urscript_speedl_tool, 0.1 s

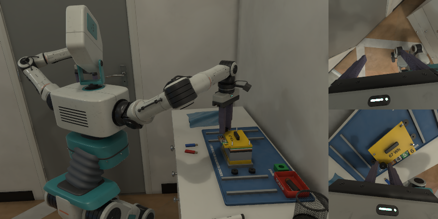R 231 495 1001, 0 100 0, -70 0 -71, 34. L -487 453 1522, 0 100 0, 86 0 -52, 128. Base. Camera 610, -2 37 93, 100 6 0

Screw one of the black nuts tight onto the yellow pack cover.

speedl(in_tool([0.000, 0.000, 0.000, -0.01, 0.00, -2.17]), a=5) # right
rq_move(187) # right
speedl(in_tool([0.000, 0.000, 0.000, 0.00, 0.00, 0.00]), a=5) # left
rq_move(0) # left
set_base([0.000, 0.000, 0.00])
